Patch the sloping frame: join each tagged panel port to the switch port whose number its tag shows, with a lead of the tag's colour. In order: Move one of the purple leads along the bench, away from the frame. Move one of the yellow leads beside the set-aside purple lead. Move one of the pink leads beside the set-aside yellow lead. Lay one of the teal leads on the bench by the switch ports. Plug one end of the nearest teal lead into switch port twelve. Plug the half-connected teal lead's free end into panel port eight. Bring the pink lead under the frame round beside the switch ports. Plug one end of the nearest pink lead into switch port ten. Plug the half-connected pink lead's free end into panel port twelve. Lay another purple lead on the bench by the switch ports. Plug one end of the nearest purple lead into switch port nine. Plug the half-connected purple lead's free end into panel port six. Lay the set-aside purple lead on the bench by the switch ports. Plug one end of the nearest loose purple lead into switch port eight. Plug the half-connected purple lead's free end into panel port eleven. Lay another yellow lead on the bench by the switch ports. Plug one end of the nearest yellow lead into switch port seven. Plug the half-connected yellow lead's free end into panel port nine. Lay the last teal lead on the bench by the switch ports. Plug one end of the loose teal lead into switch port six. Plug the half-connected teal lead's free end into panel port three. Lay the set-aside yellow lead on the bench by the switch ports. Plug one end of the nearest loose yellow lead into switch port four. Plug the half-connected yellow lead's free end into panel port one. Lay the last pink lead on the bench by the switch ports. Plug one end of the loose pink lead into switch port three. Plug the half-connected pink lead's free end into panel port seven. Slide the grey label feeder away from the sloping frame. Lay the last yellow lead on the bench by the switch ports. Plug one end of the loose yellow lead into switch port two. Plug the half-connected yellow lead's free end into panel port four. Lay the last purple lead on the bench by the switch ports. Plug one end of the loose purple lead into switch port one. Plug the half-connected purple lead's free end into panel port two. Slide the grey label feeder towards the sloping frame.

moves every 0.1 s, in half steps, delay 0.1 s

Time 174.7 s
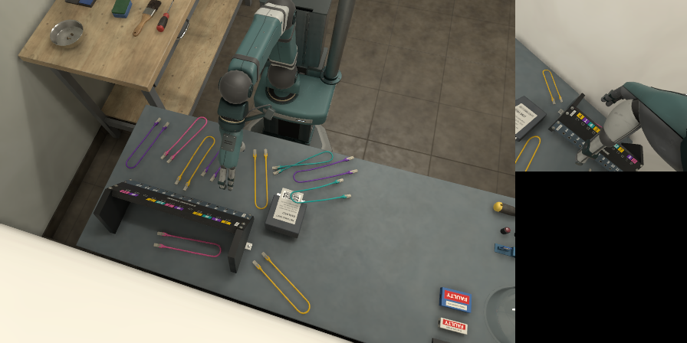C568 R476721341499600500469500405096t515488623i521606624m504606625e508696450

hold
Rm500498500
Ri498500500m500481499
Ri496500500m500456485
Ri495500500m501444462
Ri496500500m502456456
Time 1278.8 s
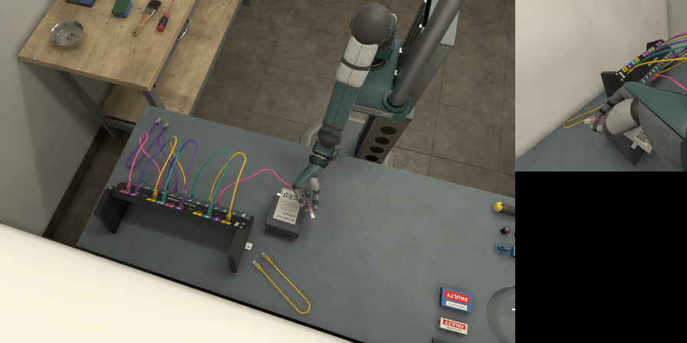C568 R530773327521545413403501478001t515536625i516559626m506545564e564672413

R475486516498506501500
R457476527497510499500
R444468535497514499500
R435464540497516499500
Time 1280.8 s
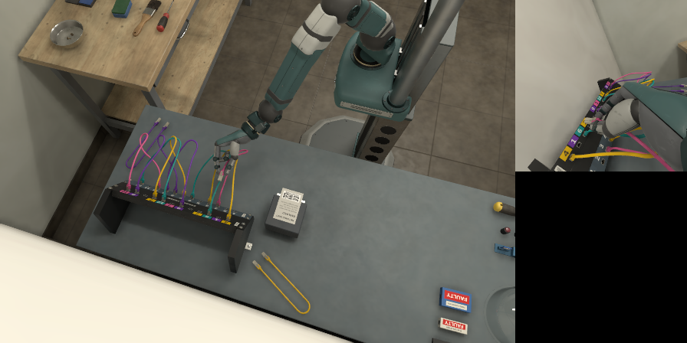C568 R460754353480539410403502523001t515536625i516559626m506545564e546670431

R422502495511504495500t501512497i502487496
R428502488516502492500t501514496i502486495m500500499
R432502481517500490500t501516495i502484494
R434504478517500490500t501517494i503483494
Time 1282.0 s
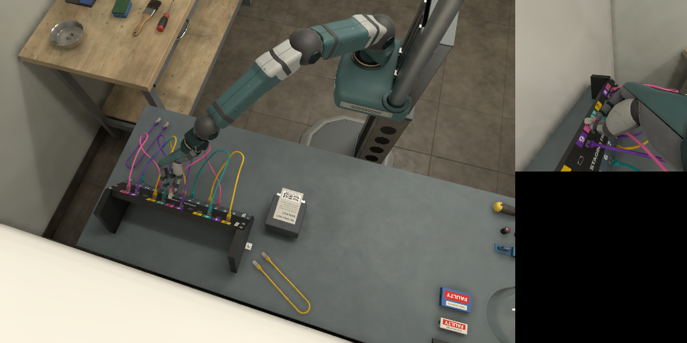C568 R420761341491569428404513524000t515536625i516558626m506545563e525699422

R494536507t501513496i502486495
R500536509t501509497i502490497
R502534508
R502532508
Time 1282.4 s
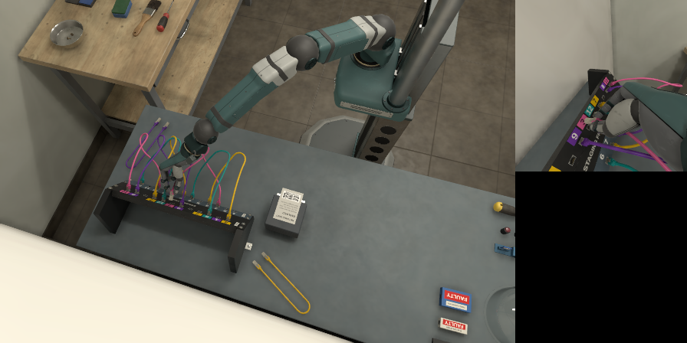C568 R419769342491569428404513524001t515536625i516558626m506545563e523704421

R502528508t500510497
R503518505
hold
R500500500500500500500
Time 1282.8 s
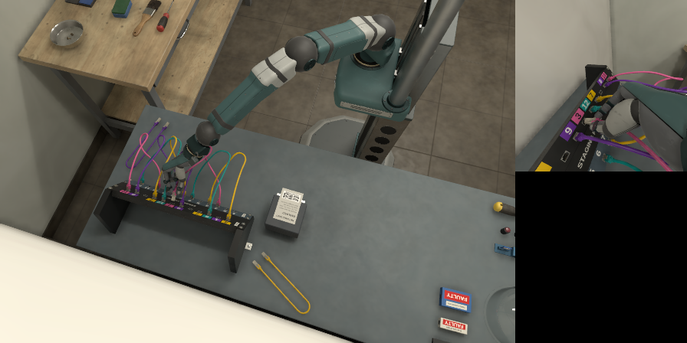C568 R419774344491569428404513525001t515536625i516558626m506545563e523706421

R500500500
hold
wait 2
R498504496
R497508495499498503500
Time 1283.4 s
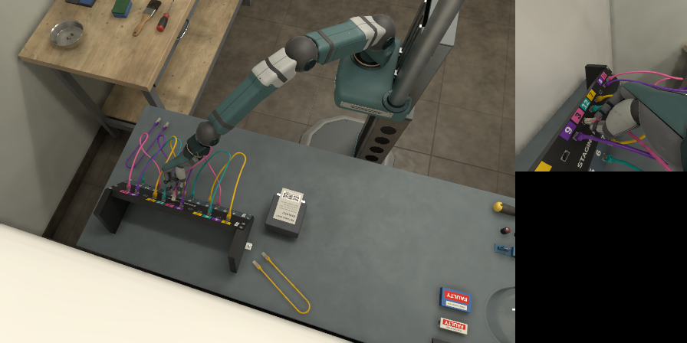C568 R420774344491569428404513525001t515536625i516558626m506545563e523706421

R497508495
R498506496
hold
hold
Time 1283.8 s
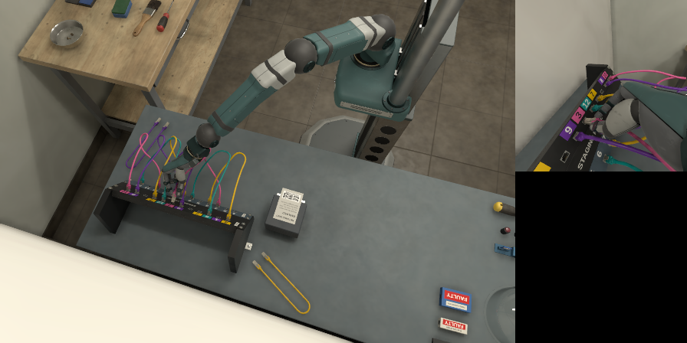C568 R419775343490569428404511524001t515536625i516558626m506545563e522707421

hold
R498502496
hold
R498506496
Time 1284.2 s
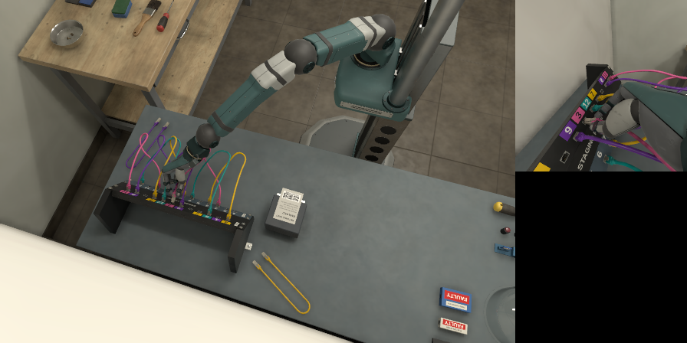C568 R419775342490569428404511524001t515536625i516558626m506545563e522708421

R498506496
Rt501512497i501488496
Rt502513496i502487495
Rt501515495i502485495
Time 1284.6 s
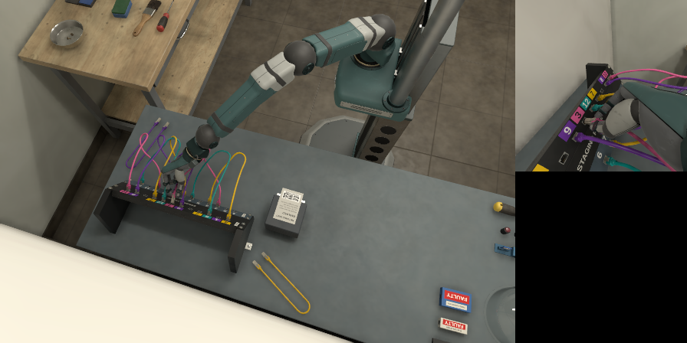C568 R418776342490569428404511524001t515535625i516558626m506545563e522709421

Rt502517494i503484494
Rt502518494i503483494
Rt501519494i503482493
Rt502518494
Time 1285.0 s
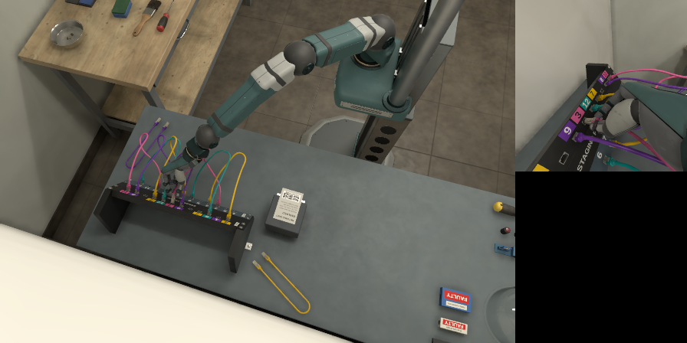C568 R418776342490569428404511524000t515536625i516558626m506545563e522709421

R500500496499500498500
R502500495
R502500495499500498500
hold
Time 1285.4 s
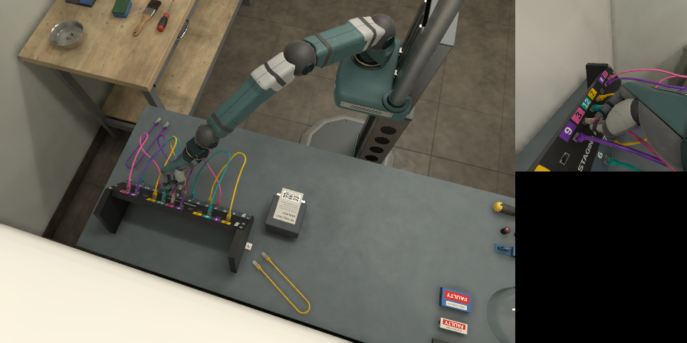C568 R418776342490569428404512524000t515536625i516558626m506545563e522709421

hold
hold
R501502497
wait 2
R500502496
R500504496
hold
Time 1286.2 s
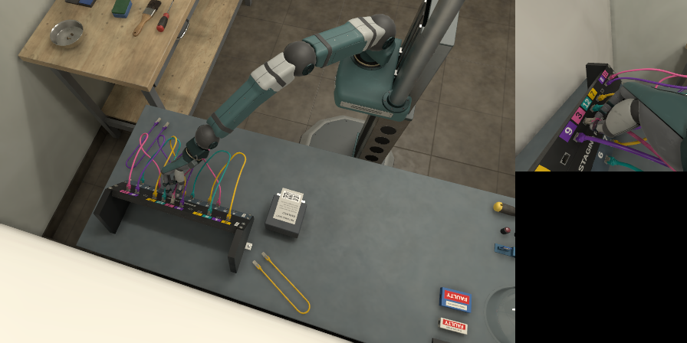C568 R418776342490569428404512525000t515536625i516558626m506545563e522710420

R502504495
R501506493
hold
R500504496
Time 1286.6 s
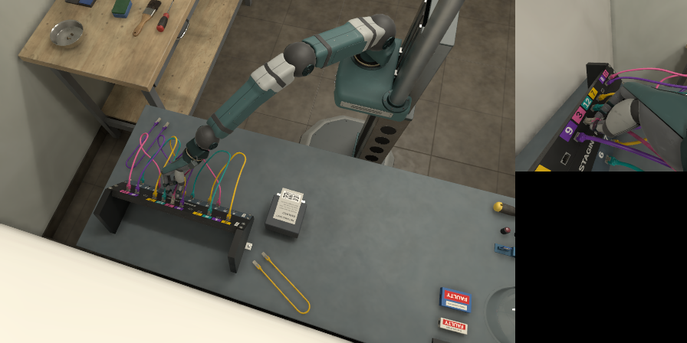C568 R418777342490569428404512524000t515536625i516558626m506545563e521710420

hold
hold
R500504496
R500506496
hold
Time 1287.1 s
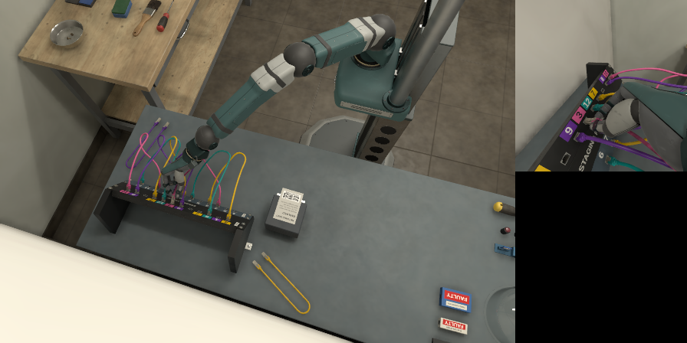C568 R418777342490569428404512524000t515536625i516558626m506545563e521711420

R500506496
hold
hold
hold
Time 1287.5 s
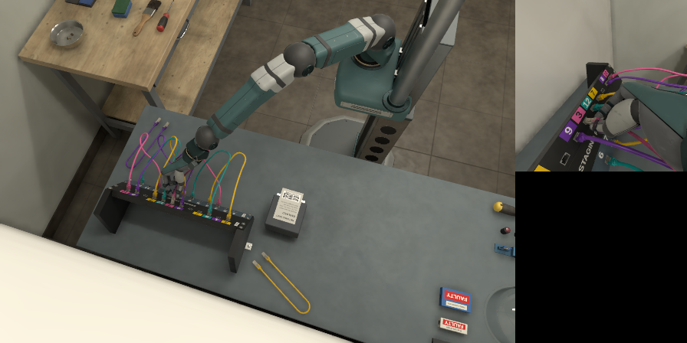C568 R418777342490569428404512524000t515536625i516558626m506545563e521711420

R499506494504498498500
R499506494506496499500
R499504494506496499500
R499504494507496497500
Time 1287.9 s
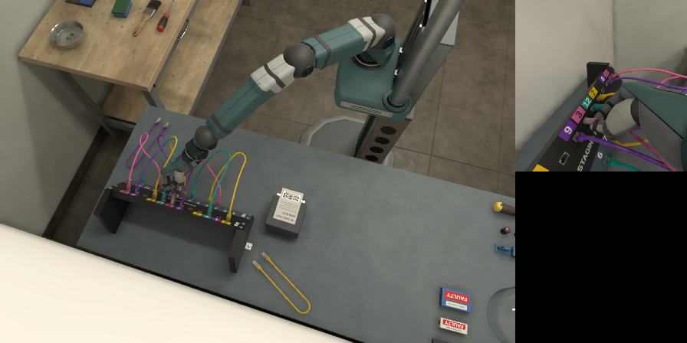C568 R418777342491570429404512523000t515536625i516558626m506545563e521712420

R499502494507496497500
R499502494507496497500
R498504492
R500504491503498496500
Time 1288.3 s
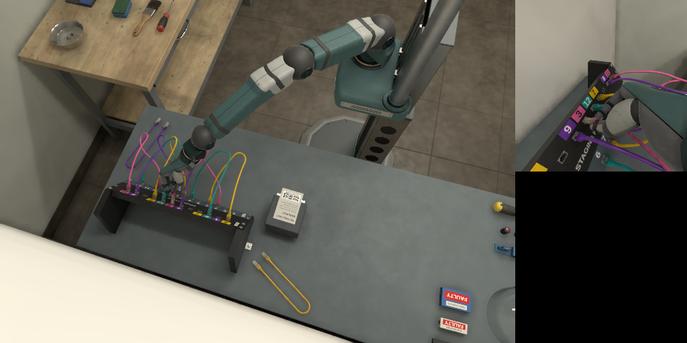C568 R418777342495574433403512521000t515536625i516558626m506545563e521713420

R499504489
hold
R501504488502498499500
hold
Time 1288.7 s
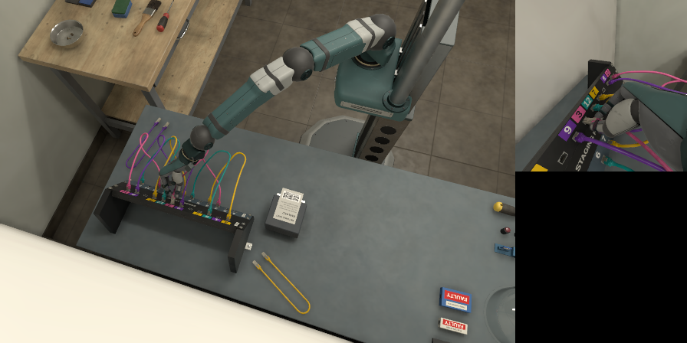C568 R418777342495574433403513521000t515536625i516558626m506545563e520715420

R500506487
hold
hold
hold
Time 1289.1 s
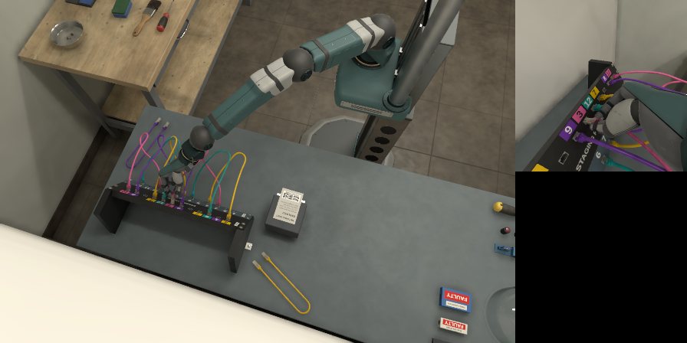C568 R417777341496575433403513521000t515536625i516558626m506545563e520716419

hold
R502506490496500502500
R504506489493502503500
R504506489491502504500
R504506489494502505500
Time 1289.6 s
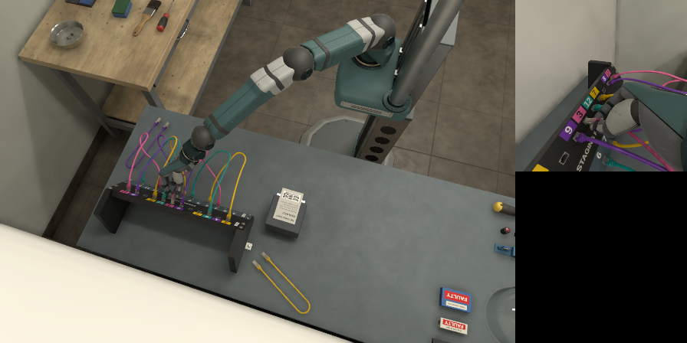C568 R418777341494573432403512522000t515536625i516558626m506545563e521714420

R505506491494502505500
R505504491491502504500
R505504491491502504500
R505504491492502506500
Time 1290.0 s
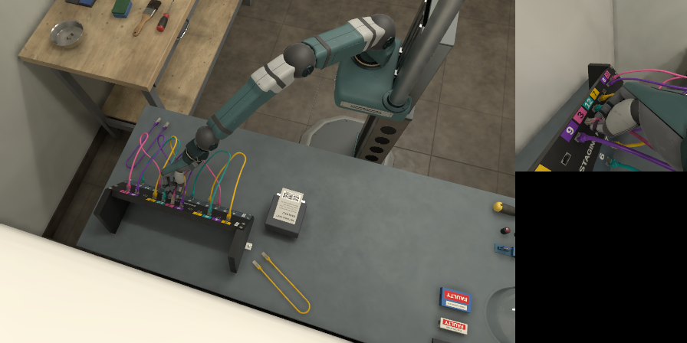C568 R418777341490568428403510523000t515536625i516558626m506545563e521711420

R503504492
hold
hold
hold
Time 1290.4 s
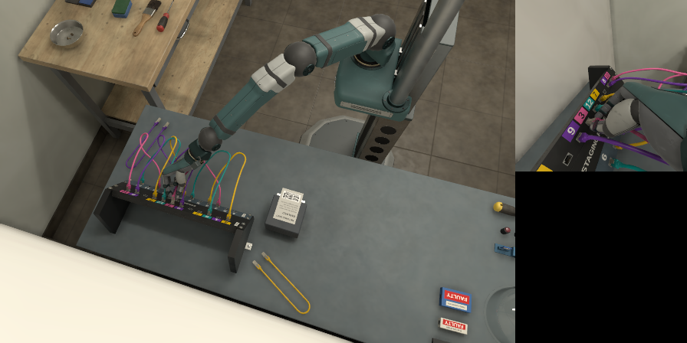C568 R418777341487565425403508524000t515536625i516558626m506545563e522710420

R501502493498500501500
hold
R503502492498500501500
R502502490498500501500
R501502493496500502500
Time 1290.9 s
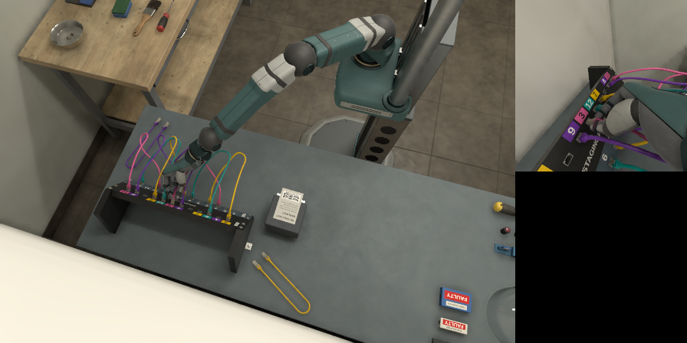C568 R418777341487565425403508524000t515536625i516558626m506545563e522710420

R501502493
R501502493498500501500
hold
hold
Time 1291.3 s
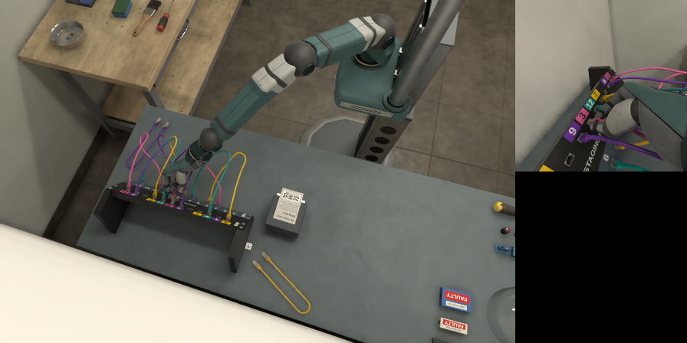C568 R418777340486563424403508524000t515536625i516558626m506545563e522710420

hold
R502502495t502516494i503484494m500500501
R501500497t501508497i501492497m500499505
Rt500497499i500502499m500499510
R501500497498500501500t500494499i499505499m500500507
R502502499496500502500t500494500i499505500m500500506
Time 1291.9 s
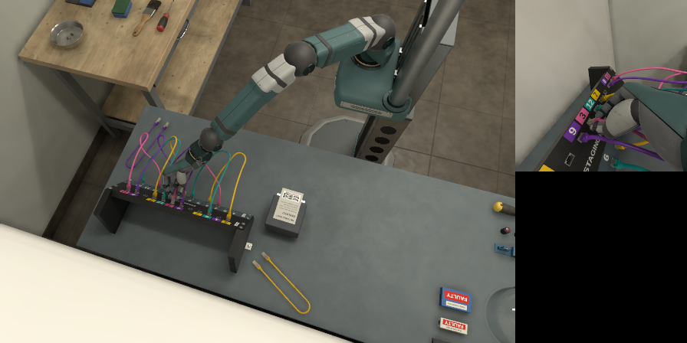C568 R418777340486563424403508524001t515535625i516559626m506543566e522709420

R502502504496502502500t501494500i500505500m500500504
R503502507495502504500t500494501m500501505
R504502509494502505500m500501506
R505502511494502505500t499494500i499505500m500501506
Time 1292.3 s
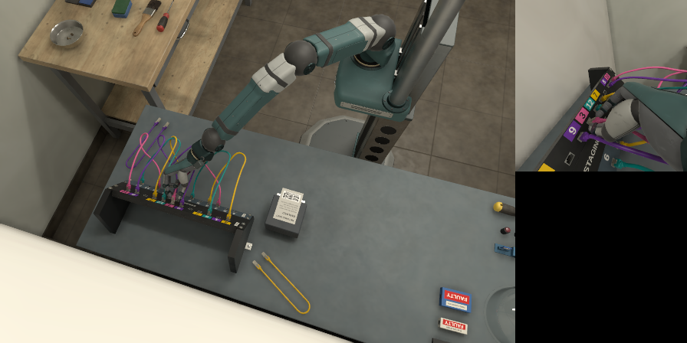C568 R419777340484561423403506525005t516532624i516562625m506543571e522708420

R504502514495502504500t498494500m500502506
R504504514495502504500t498494501i498505501
R503504512t498500501i499501501m499501501
Rt498502501i499499501m499500498
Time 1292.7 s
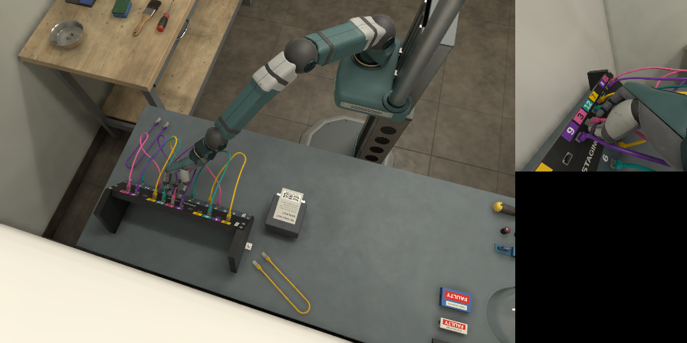C568 R419776342481558421403503526008t517531624i516563625m507544577e523706421

R502504504t498504500i500496500
Rt499505500i501495500m500500498
Rt499505500i500495500
Ri501495500
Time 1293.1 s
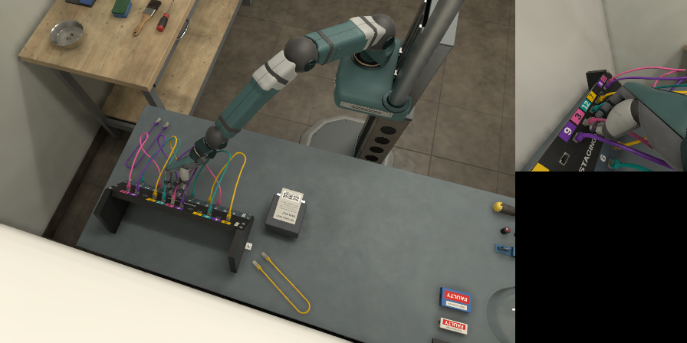C568 R419777343480557420404503526002t515535624i516559625m506544574e522706421

hold
Rt500504499i501495499
Rt501508497i501492497m500500498
Rm500500497
Rm500500497
R501498497t500508498i501492498m500500497
R501496493t501509497i502491497m500500497
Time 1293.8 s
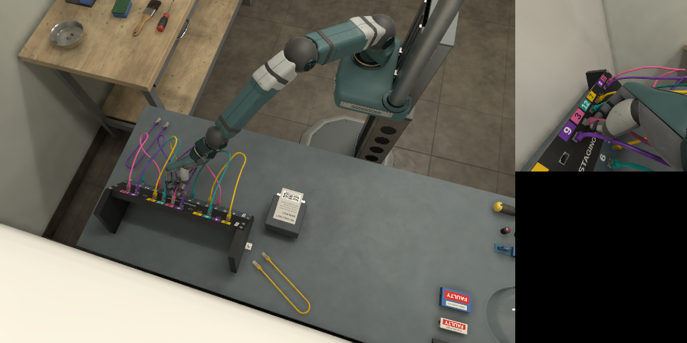C568 R419777343480557420404503526000t515537624i516556625m506544572e522706421

R500494491t501511497i502490497m500500497
R499496489
R499498489i501490496m500500497
R500500491
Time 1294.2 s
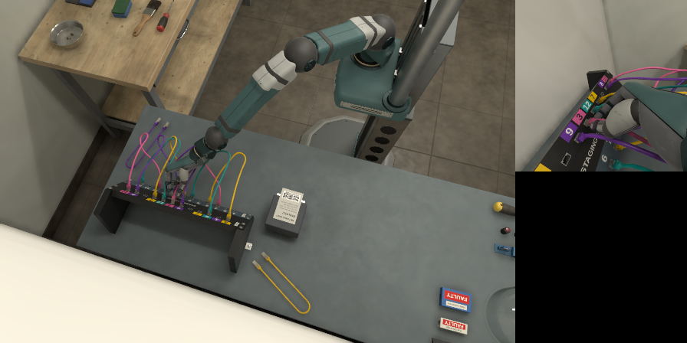C568 R419776342481557420404504526000t515537624i517556625m506544569e522706421

R500502491500500500500
R499502489m500500497
R497502488
R498504490
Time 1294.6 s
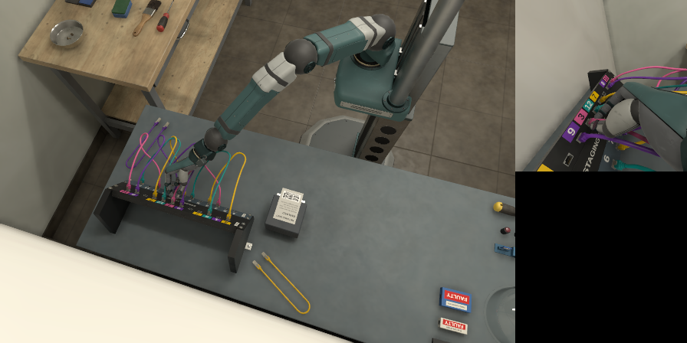C568 R419776341481557420403504526000t515537624i516555625m506544566e522708420

R500504491500500500500m500501497
hold
hold
R502502499
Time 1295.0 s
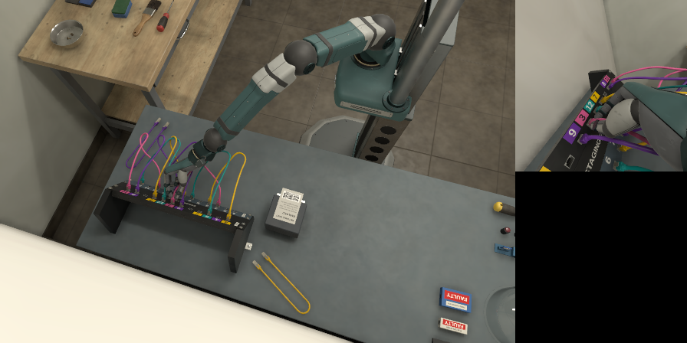C568 R418776341481557420403504526000t515537624i516555625m506546563e522709420

R502498504
hold
hold
hold
Rt501509497i502492497m500499501
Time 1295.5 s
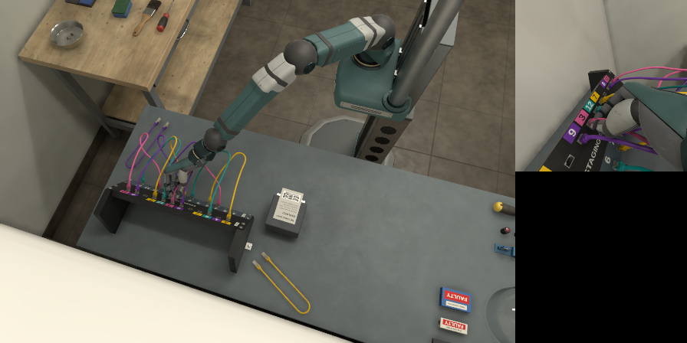C568 R418776341481557420403504526000t515537624i516555625m506546563e522708420

Rt500501498i500500499m500499504
Rt500493500i499508500m500498508
Rt500490500i499511500m500499509
Rt500489501i499511501m500499508
Rt500491500i499510501m500500507
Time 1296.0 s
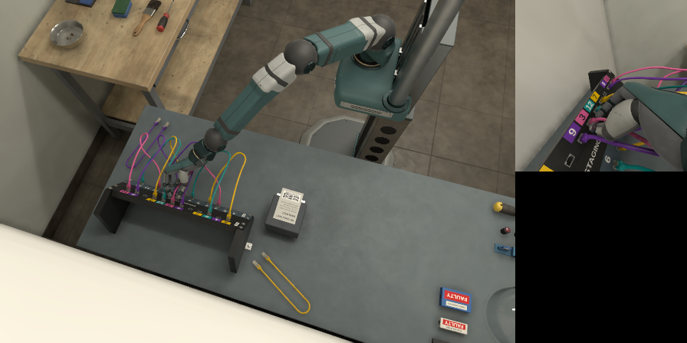C568 R418776341481557420403504526005t515532624i516561624m506544571e522708420

Rt500491500i499510501
Rt499492500m500501504
Rt499491501i499510501
Ri499511501
R502490504i498511501m499500500
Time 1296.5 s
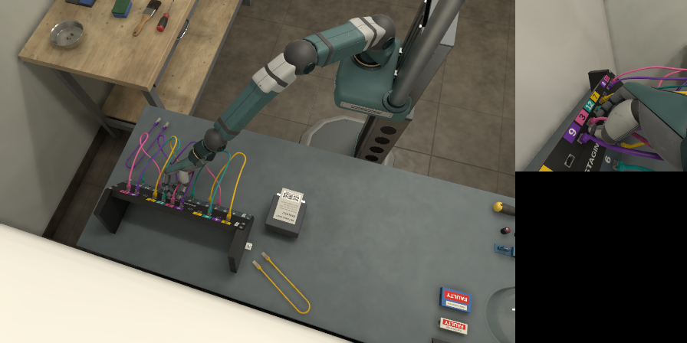C568 R418776341481557420403504526009t516529623i516563624m506544577e522708420

R504476505t499491501i498512501
R509460505i498512502
R514444507t499490502i498512502m500500499
R517442508m500500498
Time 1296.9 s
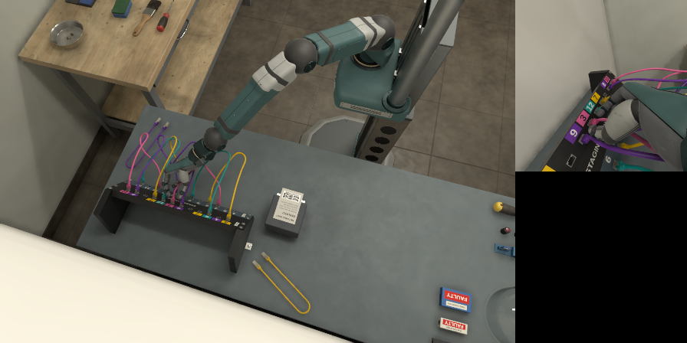C568 R419774341481557420403504526014t515527624i515568625m506544577e523705421

R513458505t500502500i500496499
R510476502t501507499i501492499
R505488502i501492499
hold
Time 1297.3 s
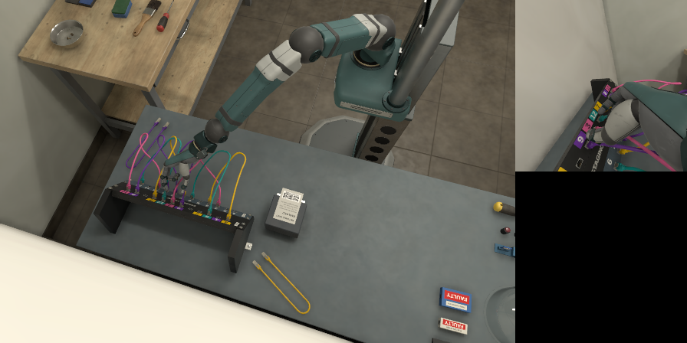C568 R421765342481557420403504526023t514521625i514573626m506544575e526697423

Rt500502500
hold
hold
hold
R508486507t500492500i500508500
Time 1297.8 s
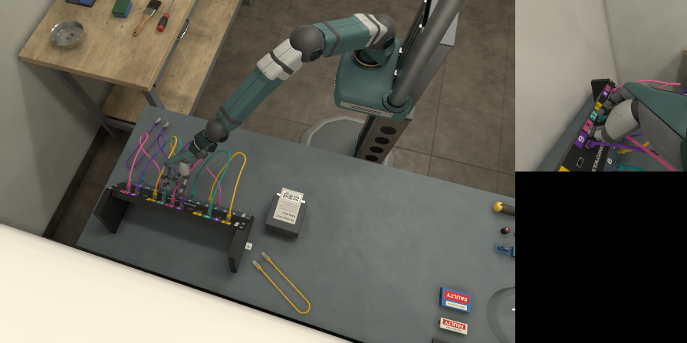C568 R422764342481557420403504525014t515526624i515567625m506544575e526697423

R518470514
R525454521
R533448524t500496500i500503500
R548448517507496501500t500489500i500511500
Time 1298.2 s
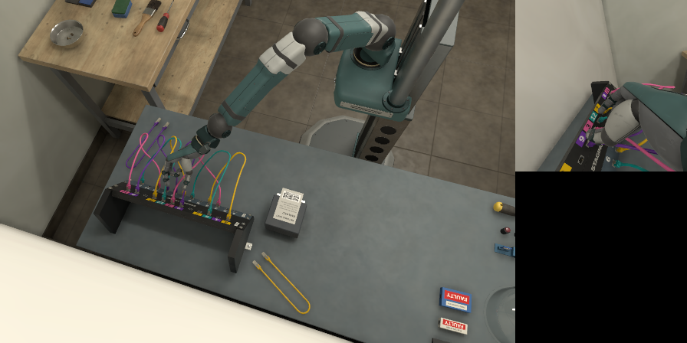C568 R425759345481557420403504526025t515519624i515575625m506544575e529691425

R566456509514488502500
R589470491524480504500t500491500
R605486475529470506500
R618494464535464508500
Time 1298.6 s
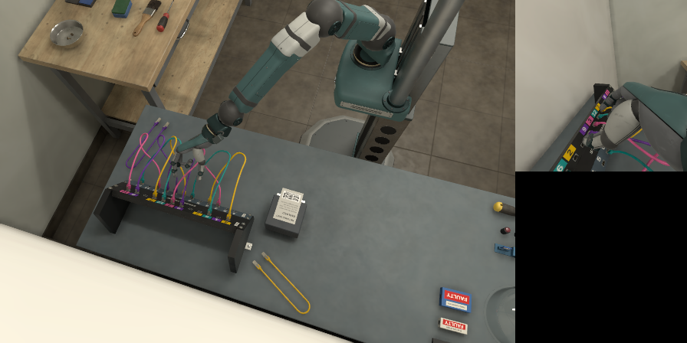C568 R438750347486564424402500518040t515510625i515585626m506544575e538678428

R628496462537460507500
R632498460537458509500
R631506458536456510500
R628520457536454510500
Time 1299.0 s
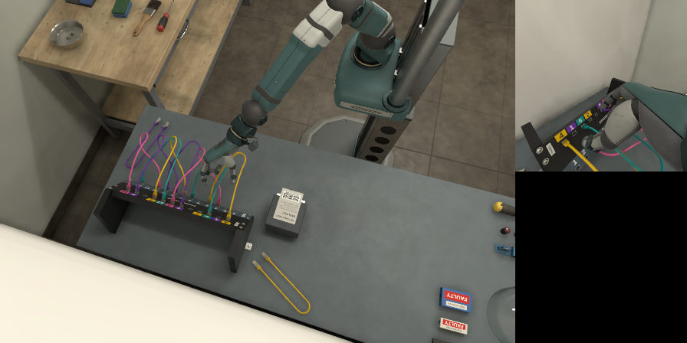C568 R463750341499580440401492490042t515508625i515585625m506544575e549668429

R628530457533454509500
R626542458529454511500
R623552460527454510500
R620558459527454510500
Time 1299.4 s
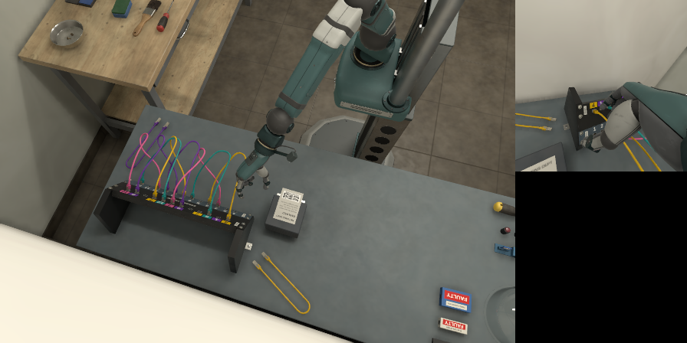C568 R486755336507591459408490462042t515508625i515585625m506544575e558665427

R618560460525454510500
R615558462522456509500
R607552465520458510500
R592544470517464508500
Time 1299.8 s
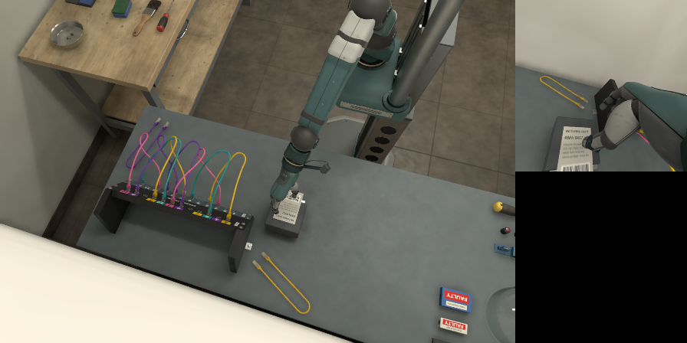C568 R510767329510597480427493432042t515508625i515585625m506544575e563667421

R575536476512470507500
R556526483509478505500
R539518488506486504500
R521508492503492501500
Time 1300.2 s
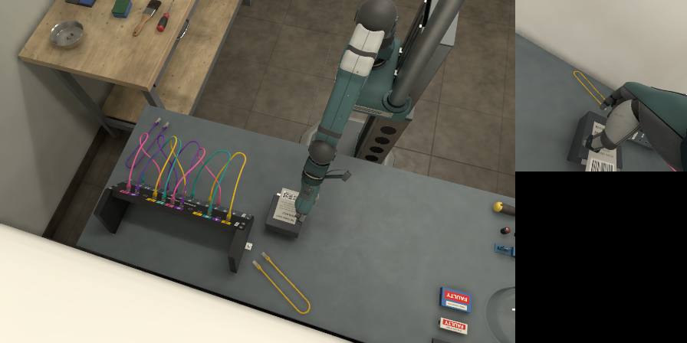C568 R528776324506600494447498415042t515508625i515585625m506544575e566669415

hold
hold
hold
B504500500
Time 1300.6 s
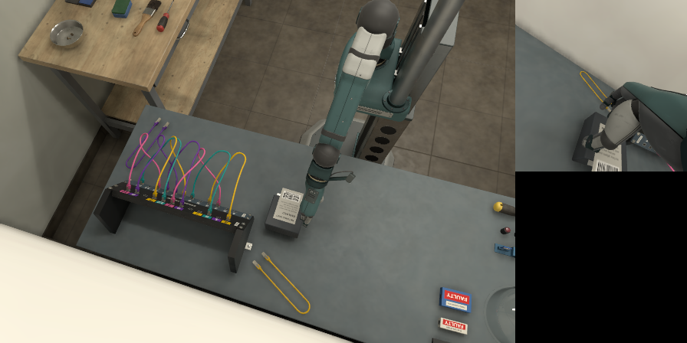C568 R531778323506600495450499413042t515508625i515585625m506544575e567670414

B515500500
B530500501
B544500501
B554500501
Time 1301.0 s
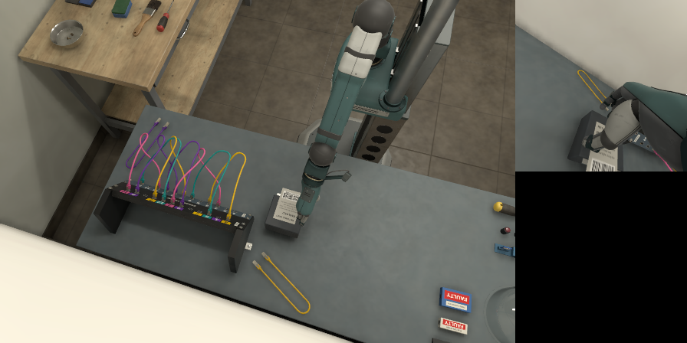C568 R526777325506600495450499413042t515508625i515585625m506544575e562670416

B559500501
B559500501
B553500501
B542500501
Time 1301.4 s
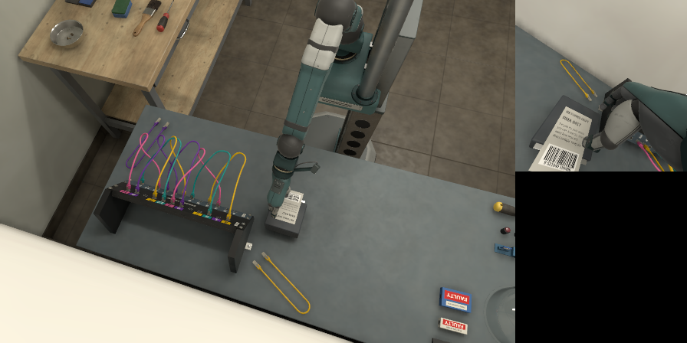C568 R503778332506600495450499413042t515508625i515585625m506544575e539670423

B528500500
hold
hold
hold
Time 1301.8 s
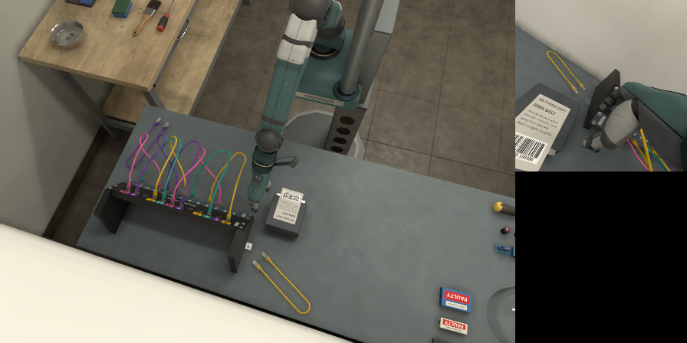C568 R491778336506600495450499413042t515508625i515585625m506544575e527670427

hold
hold
hold
hold
